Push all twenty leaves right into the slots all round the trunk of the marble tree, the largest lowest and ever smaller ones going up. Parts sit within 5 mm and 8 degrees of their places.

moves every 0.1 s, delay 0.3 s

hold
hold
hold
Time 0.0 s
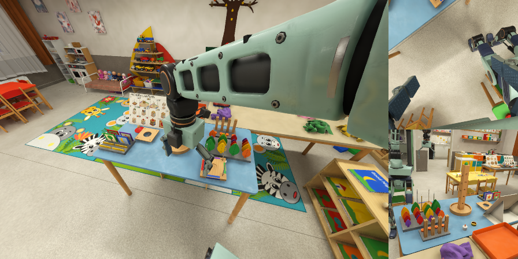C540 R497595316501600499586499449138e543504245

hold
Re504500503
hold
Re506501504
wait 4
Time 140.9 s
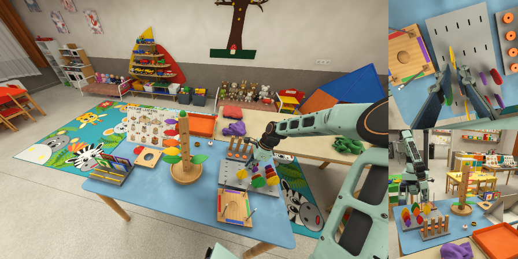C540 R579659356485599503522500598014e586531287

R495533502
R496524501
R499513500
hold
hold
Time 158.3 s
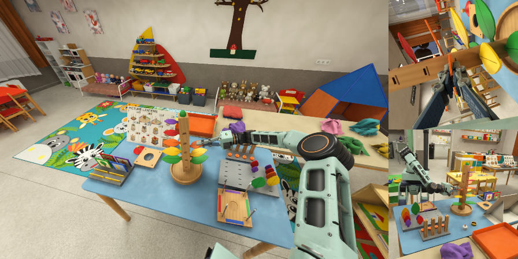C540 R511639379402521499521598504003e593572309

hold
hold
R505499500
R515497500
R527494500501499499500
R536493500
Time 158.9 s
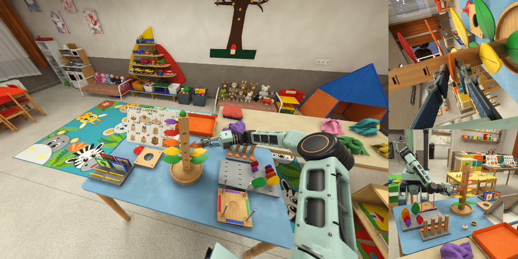C540 R511638379402521499521598504020e593572309

R537497499504497496500
R534504498507495492500
R530509497510493490500
R527513497511491489500
R527514497511491488500
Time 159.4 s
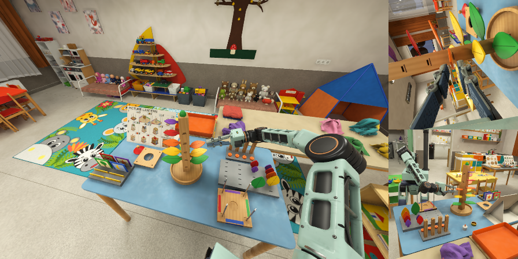C540 R527636379403526497526596509020e597571307

R527513498511491488500
R527513498511491488494
R527513498511491488500
R527513498511491488500
R527513499511491488500
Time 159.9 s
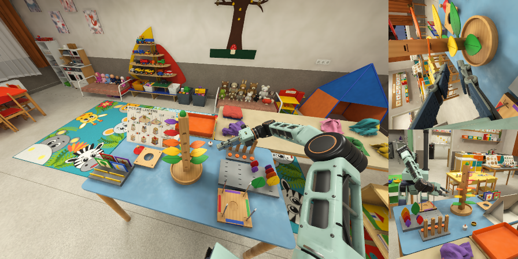C540 R543643377412547490541585533020e596570307

R527513499510490488500
R528512499510490488500
R529512499510490488500
R529512499510491488500
R529512500510490488500
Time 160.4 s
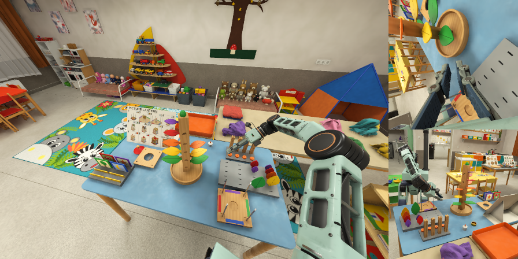C540 R560651377428569487550563560014e595567307

R529511500509490487500
R529510500509490488500
R530511500509489488500
R532510500509489488500
R531509501509489488500
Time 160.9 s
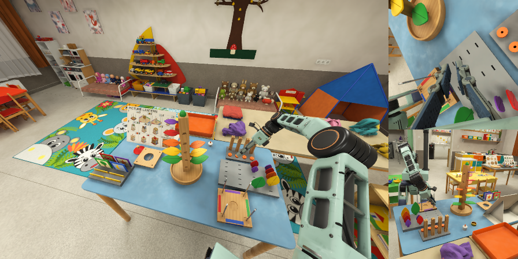C540 R574656376446583488548542577014e594564306

R532510501509489488500
R532510501509489488500
R532509501509489488500
R531508501508490488500
R527507501507491489500
